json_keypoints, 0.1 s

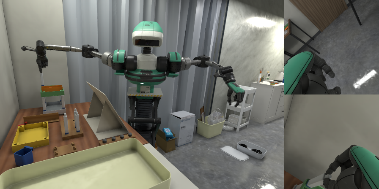R -19 -844 318, 0 0 -100, -85 -52 0, 0, tips 16 35 124, 19 56 125, 6 45 63, -10 43 56, -22 42 51. L 341 534 206, 0 -1 -100, -91 -40 0, 11, tips 15 -28 124, 16 -65 125, 6 -43 74, -10 -41 66, -21 -39 60. Base. Camera 1246 -52 479, -97 2 -25, 1 100 4
{"right": {"points": [-19.6, -844.2, 437.8, -10.7, -838.9, 317.9, -28.0, -849.5, 317.8], "thumb": [16.4, 35.0, 124.1], "index": [18.7, 55.7, 125.2], "middle": [6.5, 44.9, 63.3], "ring": [-10.0, 42.6, 56.4], "little": [-21.9, 42.2, 51.2]}, "left": {"points": [341.2, 535.0, 326.2, 327.0, 527.6, 206.3, 355.6, 540.3, 206.2], "thumb": [15.5, -28.2, 124.1], "index": [15.5, -65.4, 125.0], "middle": [6.4, -43.5, 74.3], "ring": [-9.7, -40.6, 66.1], "little": [-20.9, -38.8, 59.8]}, "base": [0.0, 0.0, 0.000]}

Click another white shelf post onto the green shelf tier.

{"right": {"points": [-19.3, -844.3, 436.1, -10.1, -838.7, 316.1, -27.8, -849.6, 316.1], "thumb": [15.8, 33.4, 124.1], "index": [17.6, 57.3, 125.2], "middle": [6.5, 44.9, 63.0], "ring": [-10.0, 42.6, 55.3], "little": [-21.5, 42.2, 51.2]}, "left": {"points": [341.3, 535.1, 325.9, 326.9, 527.6, 206.0, 355.9, 540.5, 205.9], "index": [15.4, -65.3, 124.9], "middle": [6.4, -43.7, 74.0], "ring": [-9.7, -40.7, 66.1], "little": [-20.7, -38.8, 59.8]}}
